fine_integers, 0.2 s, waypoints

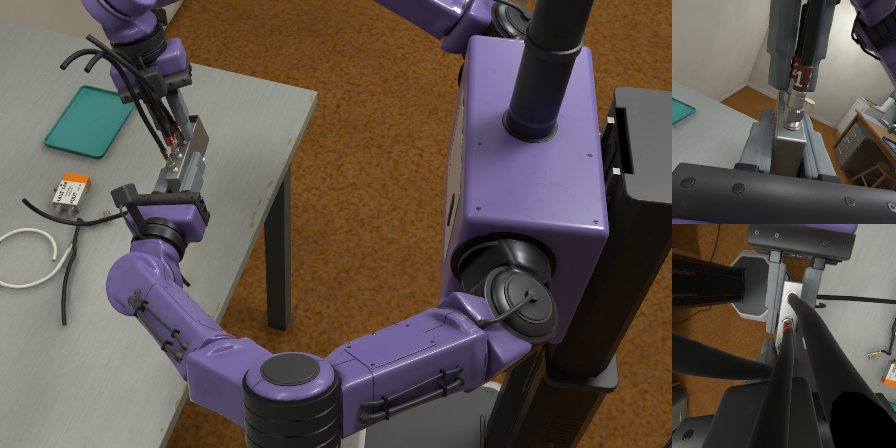R 512 -18 1154, -30 18 -94, 92 29 -24, 16. L 500 2 1109, -3 -100 0, -97 3 25, 24. Camera 231 833 2049, 4 -63 -78, -99 -11 4
51249,-1819,115392,-16815,-22206,587,1562,50045,189,110919,12956,-10342,9967,2405

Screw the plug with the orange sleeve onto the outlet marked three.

51195,-1700,115368,-14956,-23270,594,1561,49993,170,110952,12980,-10357,9935,39
